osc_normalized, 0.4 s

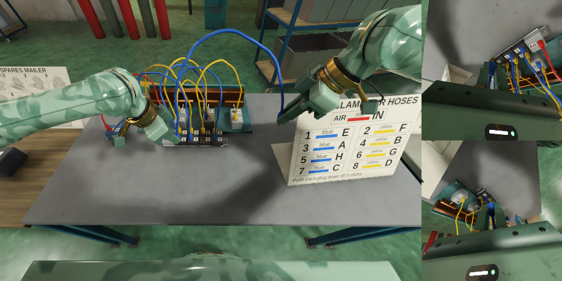R 429 -186 286, 16 39 -91, -93 36 0, 14. L 431 109 198, 22 -35 -91, 86 51 1, 14. Base. Head 0 52. Camera 124 0 572, 62 0 -78, 0 -100 0

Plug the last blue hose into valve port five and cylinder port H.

[0.094, 0.025, 0.121, 0.226, -0.092, -0.072, 1.00, 0.097, -0.143, 0.058, -0.203, -0.127, 0.083, 1.00, 0.000, 0.000, 0.000, 0.000, 0.000]
